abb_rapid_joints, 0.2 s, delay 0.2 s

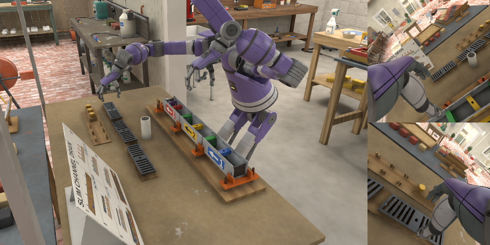R joints 114 44 -82 80 62 -66 43, 671 -241 101, -1 0 -100, 100 -7 -1, 72, tips 15 3 124, 24 90 125, 7 90 125, -10 40 66. L joints 149 74 -83 106 93 -88 24, 478 324 317, 0 0 -100, -99 17 0, 78, tips 15 0 124, 24 -93 125, 6 -93 125, -10 -40 66. Torso joints 395. Base. Camera 1079 1213 728, -45 -76 -47, -86 51 0
T_ROB_R: MoveAbsJ [114.2,44.4,-82.1,79.8,61.7,-65.9,43.3], vmax, fine, tool0;
T_ROB_R: g_MoveTo 71.5;
T_ROB_R: Set_thumb [14.7,3.4,124.3];
T_ROB_R: Set_index [23.9,89.9,125.5];
T_ROB_R: Set_middle [6.5,90.0,125.4];
T_ROB_R: Set_ring [-9.9,40.5,66.0];
T_ROB_L: MoveAbsJ [148.8,73.9,-83.4,106.0,93.2,-87.6,23.9], vmax, fine, tool0;
T_ROB_L: g_MoveTo 78.0;
T_ROB_L: Set_thumb [15.2,-0.3,124.5];
T_ROB_L: Set_index [23.6,-93.3,125.4];
T_ROB_L: Set_middle [6.3,-93.3,125.3];
T_ROB_L: Set_ring [-9.9,-40.5,66.3];
Set_torso [394.9];
Set_base [0.0,0.0,0.0];

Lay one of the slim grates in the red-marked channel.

T_ROB_R: MoveAbsJ [112.3,44.1,-82.5,79.7,58.9,-64.5,46.1], vmax, fine, tool0;
T_ROB_R: g_MoveTo 71.6;
T_ROB_R: Set_thumb [14.8,3.1,124.2];
T_ROB_R: Set_index [23.6,90.3,125.4];
T_ROB_R: Set_middle [6.5,90.6,125.4];
T_ROB_R: Set_ring [-9.9,40.6,65.4];
T_ROB_L: g_MoveTo 78.5;
T_ROB_L: Set_thumb [15.4,-0.3,124.5];
T_ROB_L: Set_index [23.6,-93.5,125.3];
T_ROB_L: Set_middle [6.3,-93.5,125.3];
T_ROB_L: Set_ring [-9.9,-40.6,65.5];
